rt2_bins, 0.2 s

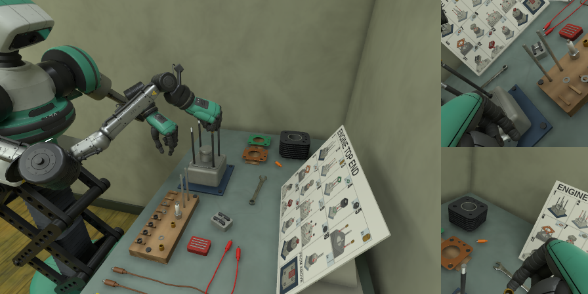R 591 152 232, -2 37 -93, 98 18 5, 1, tips 16 36 124, 16 59 126, 7 45 63, -10 43 56, -22 42 51. L 422 136 129, -1 0 -100, -98 18 1, 9, tips 15 -30 124, 15 -65 125, 6 -43 74, -10 -40 66, -22 -39 59. Base. Camera 816 -555 582, -23 84 -49, 96 26 -1

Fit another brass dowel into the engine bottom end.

0 127 128 116 128 128 128 254 128 128 128 128 128 128 128 128 128 128 128 128 128 128 128 128 128 128 128 128 128 232 128 128 128 128 128 128 128 128 128 128 128 128 128 128 128 128 128 128
